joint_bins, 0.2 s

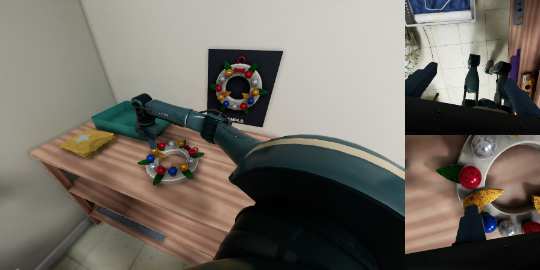R joints 71 35 -60 58 -113 96 93, 593 -320 79, 1 1 -100, -97 -24 -1, 0. L joints 140 49 -109 110 -53 98 -121, 360 207 347, 0 0 -100, 0 -100 0, 110. Torso joints 339. Base. Head -50 35. Camera 83 -66 504, 53 -63 -57, -77 -64 0

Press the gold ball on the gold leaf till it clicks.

127 127 128 127 128 126 127 1 128 128 128 128 128 128 128 255 128 128 128 128 128 128
